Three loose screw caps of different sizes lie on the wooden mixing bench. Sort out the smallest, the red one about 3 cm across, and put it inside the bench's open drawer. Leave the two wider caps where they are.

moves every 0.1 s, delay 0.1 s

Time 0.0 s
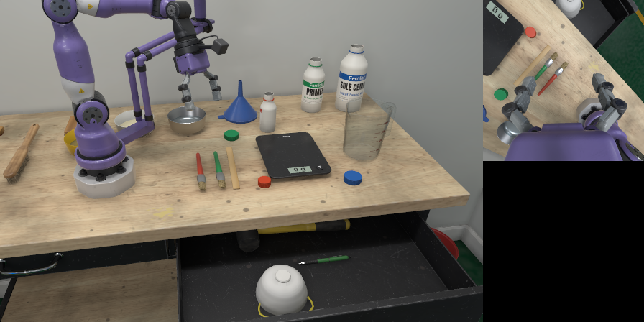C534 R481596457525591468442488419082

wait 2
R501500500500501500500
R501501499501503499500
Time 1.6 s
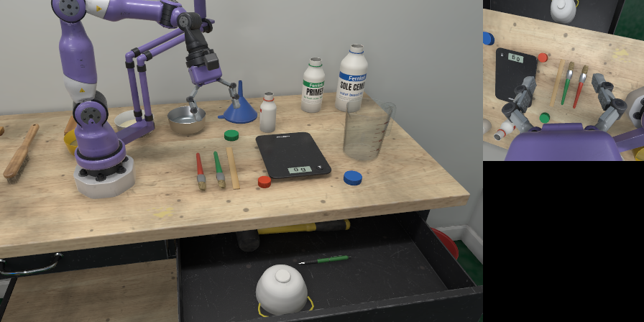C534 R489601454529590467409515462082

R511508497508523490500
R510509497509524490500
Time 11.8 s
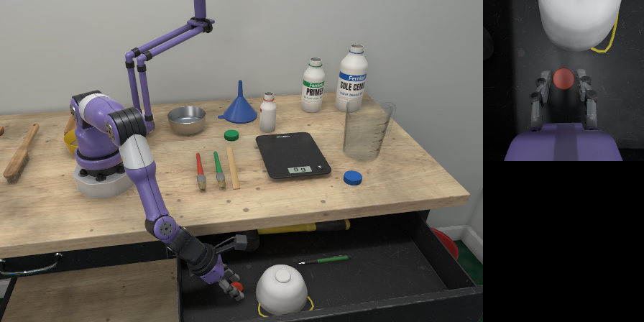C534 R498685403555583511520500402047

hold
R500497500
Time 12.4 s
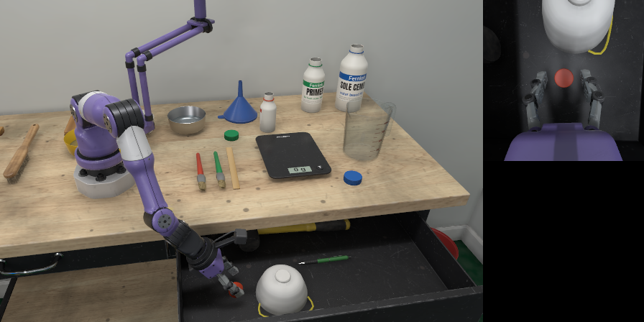C534 R498679403555583511520500402051

R498457501
R497453502
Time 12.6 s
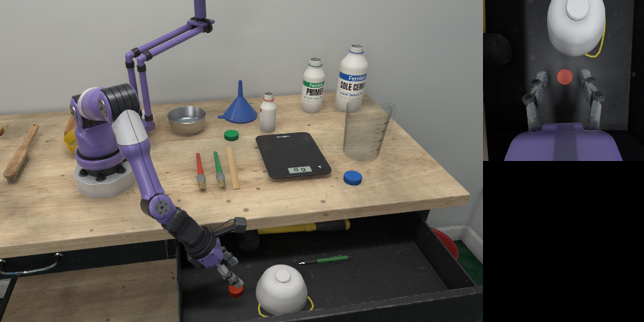C534 R497670404555583511520500402051

R497452503
R496454504
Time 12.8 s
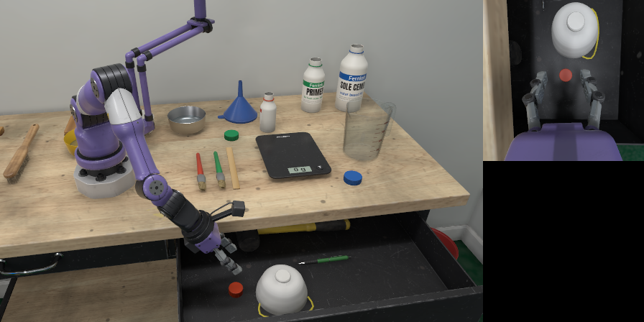C534 R496659404555583511520500402051

R495459504
R495466504
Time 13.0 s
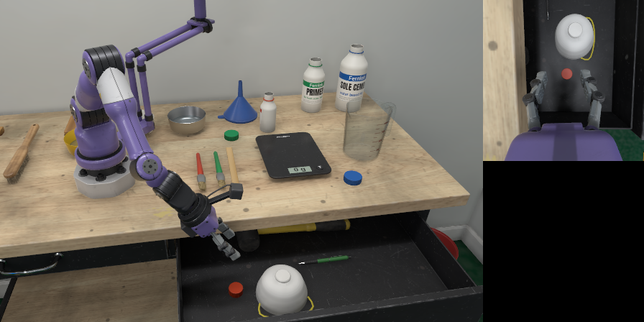C534 R495649405555583511520500402051

R496475504
R497484503
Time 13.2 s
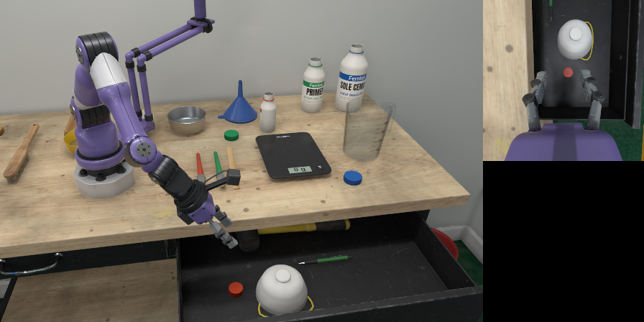C534 R494642406555583511520500402051

hold
hold
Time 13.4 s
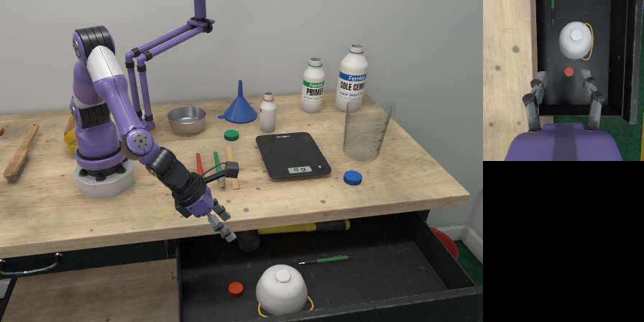C534 R494640406555583511520500402051

R500500500
hold
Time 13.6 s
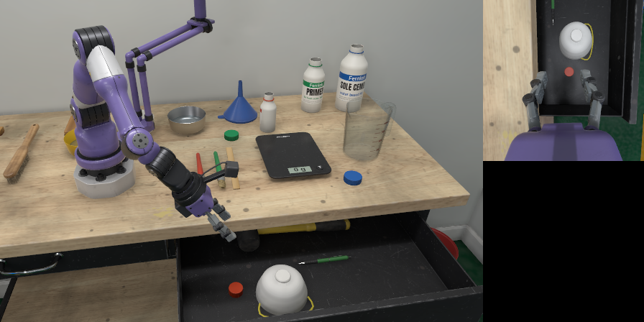C534 R494640406555583511520500402051

hold
hold
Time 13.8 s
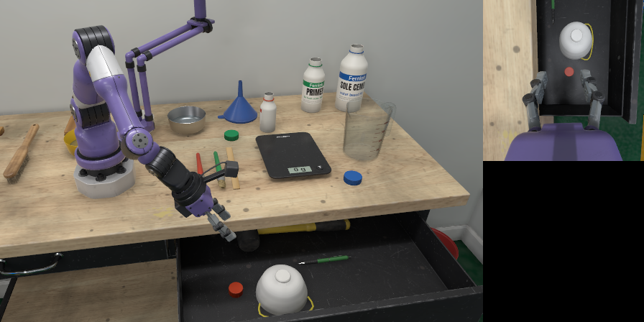C534 R494640406555583511520500402051

hold
hold
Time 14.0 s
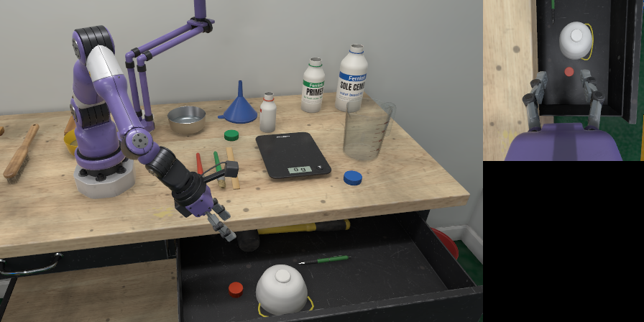C534 R494640406555583511520500402051

hold
hold
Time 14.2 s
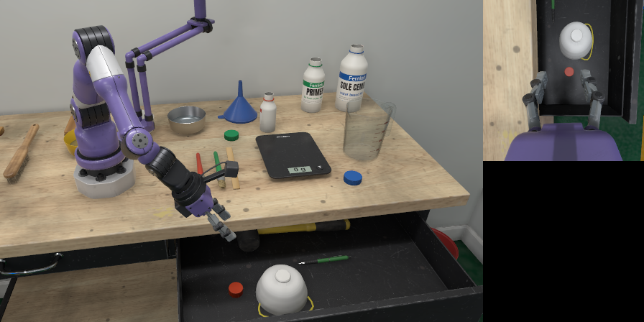C534 R494640406555583511520500402051

done
